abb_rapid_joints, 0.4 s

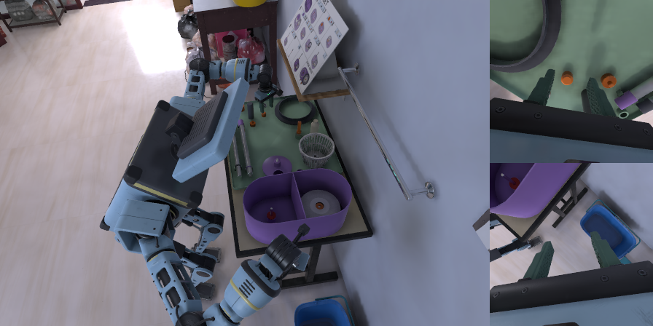R joints 117 55 -58 103 101 -97 -21, 524 -257 967, 12 35 -93, 95 -32 0, 60. L joints 114 102 -86 102 91 -83 -43, 350 615 802, 2 -1 -100, -67 -74 -1, 52. Torso joints 297. Base. Camera 511 -683 1959, -15 62 -77, 99 14 -7
T_ROB_R: MoveAbsJ [117.0,55.5,-57.8,103.5,101.1,-96.6,-21.3], vmax, fine, tool0;
T_ROB_R: g_MoveTo 60.1;
T_ROB_L: MoveAbsJ [114.3,102.3,-86.1,101.6,91.3,-83.0,-42.7], vmax, fine, tool0;
T_ROB_L: g_MoveTo 52.0;
Set_torso [297.4];
Set_base [0.0,0.0,0.0];

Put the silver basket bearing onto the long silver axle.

T_ROB_L: MoveAbsJ [110.1,101.4,-89.2,85.0,94.0,-77.6,-57.7], vmax, fine, tool0;
Set_base [-0.1,0.0,0.0];
